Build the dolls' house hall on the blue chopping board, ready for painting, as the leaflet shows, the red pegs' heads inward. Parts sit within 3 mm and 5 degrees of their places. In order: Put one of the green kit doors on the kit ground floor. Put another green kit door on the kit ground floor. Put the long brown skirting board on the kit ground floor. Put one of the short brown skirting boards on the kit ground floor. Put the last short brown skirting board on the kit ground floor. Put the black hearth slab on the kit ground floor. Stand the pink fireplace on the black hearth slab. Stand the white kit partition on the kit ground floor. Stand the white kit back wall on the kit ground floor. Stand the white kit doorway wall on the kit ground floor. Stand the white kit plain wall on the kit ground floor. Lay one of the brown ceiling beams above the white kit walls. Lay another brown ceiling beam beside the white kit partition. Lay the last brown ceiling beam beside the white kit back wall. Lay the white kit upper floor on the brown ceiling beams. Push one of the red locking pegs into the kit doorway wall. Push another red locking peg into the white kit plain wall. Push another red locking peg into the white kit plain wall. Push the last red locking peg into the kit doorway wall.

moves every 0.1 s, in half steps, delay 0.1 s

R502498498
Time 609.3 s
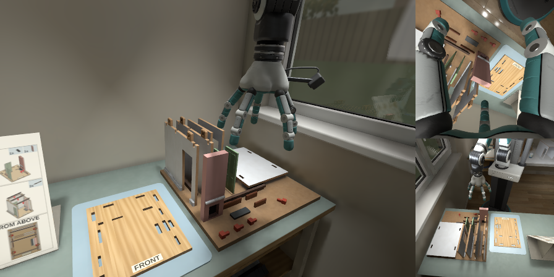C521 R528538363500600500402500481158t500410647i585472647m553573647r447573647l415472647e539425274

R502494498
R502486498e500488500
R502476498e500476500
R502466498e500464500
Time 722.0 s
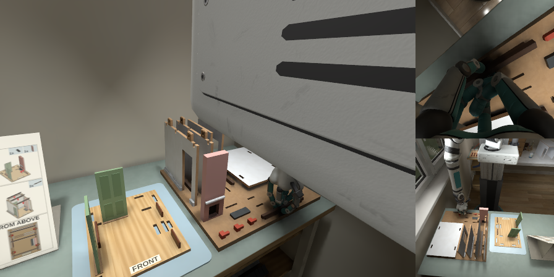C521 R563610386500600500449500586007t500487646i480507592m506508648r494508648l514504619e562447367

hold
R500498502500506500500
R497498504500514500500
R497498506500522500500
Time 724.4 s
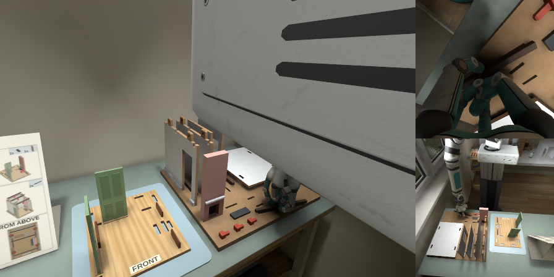C521 R562610388500600499469501595021t500486643i480507592m512517647r488516647l514504619e561448367

R498470498t500501498
R493468493500498500500
R481474484500494500500t500502497
R459482468500488500500t500502498
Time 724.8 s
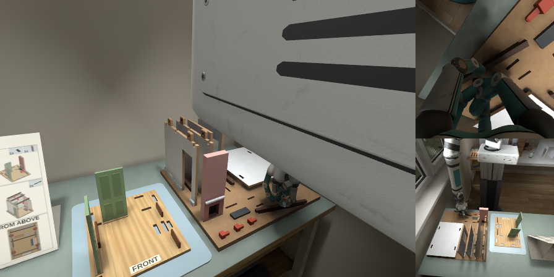C521 R560604387500600499467501594019t500488640i480507592m512517647r488516647l514504619e559442366

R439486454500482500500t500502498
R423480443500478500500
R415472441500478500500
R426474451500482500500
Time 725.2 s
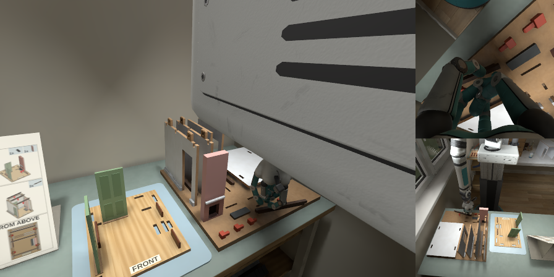C521 R547601377500600500455500589018t500490638i480507592m512517647r488516647l514504619e550438365

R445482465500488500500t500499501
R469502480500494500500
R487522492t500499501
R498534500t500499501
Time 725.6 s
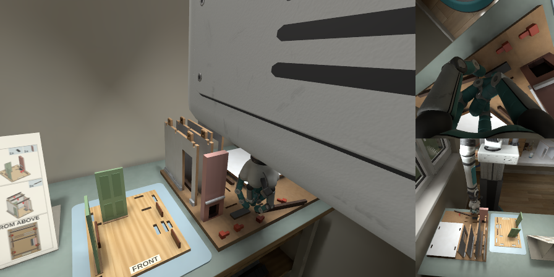C521 R536600370500600500448500585019t500489639i480507592m512517647r488516647l514504619e538436363

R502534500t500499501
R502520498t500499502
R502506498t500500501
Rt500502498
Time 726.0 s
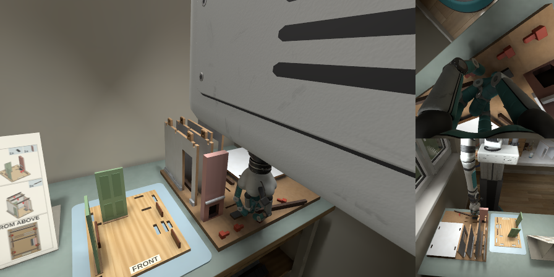C521 R536605370500600499448501585020t500487641i480507592m512517647r488516647l514504619e537441364

Rt500501498
R500496498
R500486498t500501498
R502474498
R509470494t500501498
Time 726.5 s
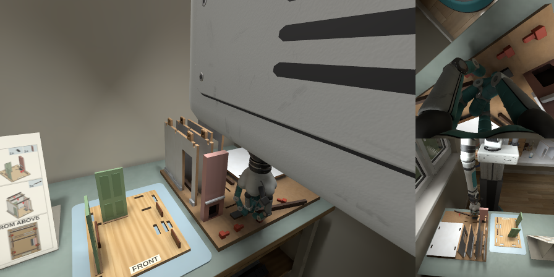C521 R536604370500600500448501585018t500489639i480507592m512517647r488516647l514504619e537440364

R515472486
R519482473500502500500
R521492463
R516504468500502500500
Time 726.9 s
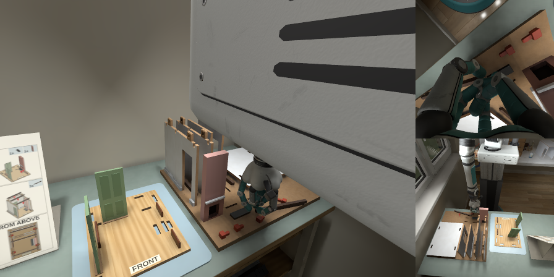C521 R539599368500600500448500586018t500490637i480507592m512517647r488516647l514504619e540435363

R508510481
R502508490
hold
Rt500500501
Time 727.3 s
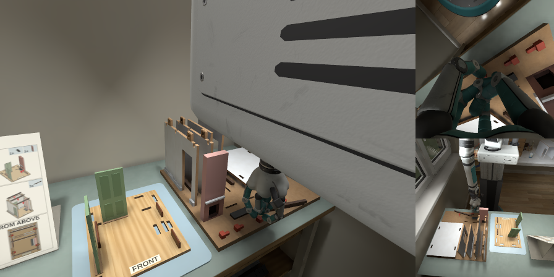C521 R541600363500600500449500586018t500490637i480507592m512517647r488516647l514504619e541436364

hold
Rt500499501i500499502l502501497
Rt500489506i507497521m506508503r494508503l494498508
Rt500465514i547484556m519526507r481526507l448483534
Rt500445512i604466552m532544503r468544503l409471529
Rt500442504i620461518m533545497r467545497l388464496
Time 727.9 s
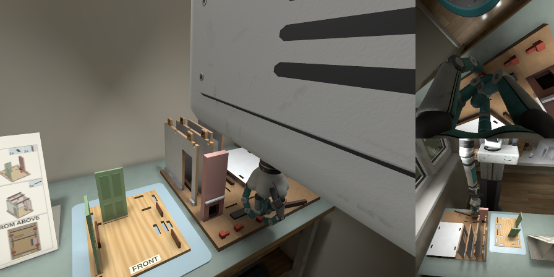C521 R541601363500600500449501586042t500476645i488504616m519526651r482526650l501500634e541436364

Rt500454495i586472489m524532493r476533493
Ri540487482
Rm505507497l484495488
Rt500496499i510496492r498502499
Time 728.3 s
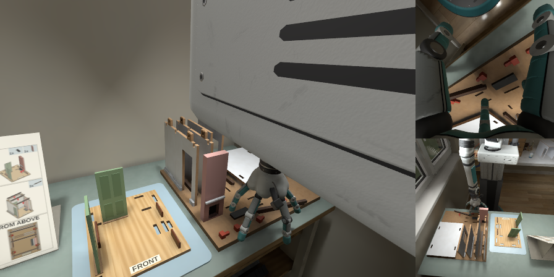C521 R541601363500600500449501586158t500413648i603467638m551570648r449571648l394465634e541436364

Rt500499500
R502496498t500506500m499499500r501499500
R502482498t500511500m497496500r503496500
R500464498t500512500i501500499m495494500r505493500
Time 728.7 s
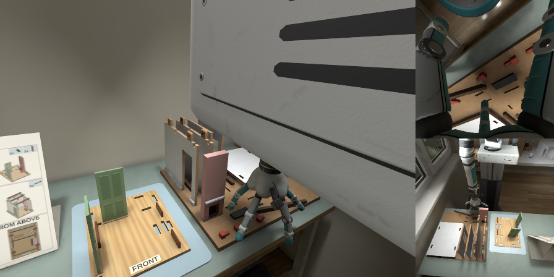C521 R541600363500600500449501586158t500411647i612463630m553572647r447572647l387463629e541436363

R500456500t500510500m494492500r506492500
R501460506500502502500t500507500m494492500r506492500
R499482524500504500500t500505499m494492499r506492499
R495510546500506500500t500504499m494492499r506492499
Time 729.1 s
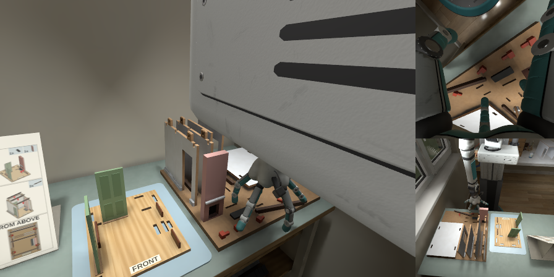C521 R541592364500600500450500586137t500426647i611464631m546563647r455563647l387463629e541428361

R484534562500510500500t500505500m494492500r506491500
R471548566500514500500t500506500m494492500r506491500
R458554549500518500500t500507500m494491500r507491500
R454554528500520500500t500507500m493491500r507491500
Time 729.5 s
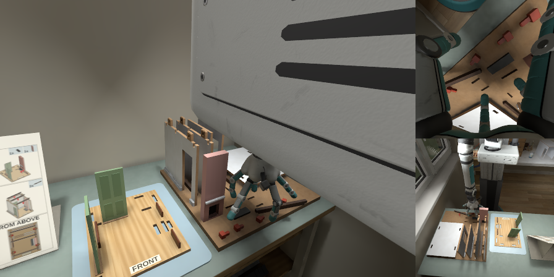C521 R537598376500600499456501590116t500432647i611464631m538553647r462552647l387463629e539435363

R467546512502514500500t500508500m493491500r507491500
R485534503502506500500t500508500m493491500r507491500
R498518500t500508500m493490499r507491498
Rt500508500m493490495r507490494
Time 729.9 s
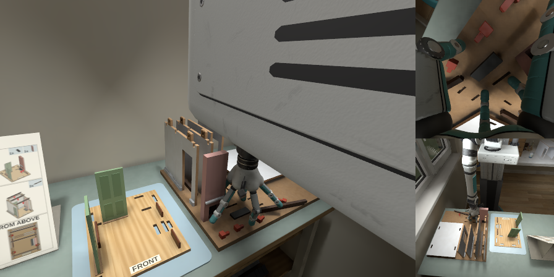C521 R530609380500600499466501594091t500442646i611464631m530542647r470541647l387463629e534446365

Rt500509500m493490491r506491491
Rt500510500m494491489r506492490
Rt500511495m494492491r505492492
Rt500511491m498497494r503496495
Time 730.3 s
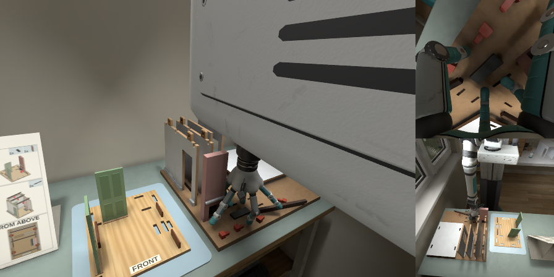C521 R530610380500600499466501594063t500453646i611464631m521529638r479529637l387463629e534446365

Rt500511489m498497498r502496498
Rt500510491
Rt500506498i501500499m498497499r502497499l501500501
Rt500505500i499500501m495493496r505493496l504501504
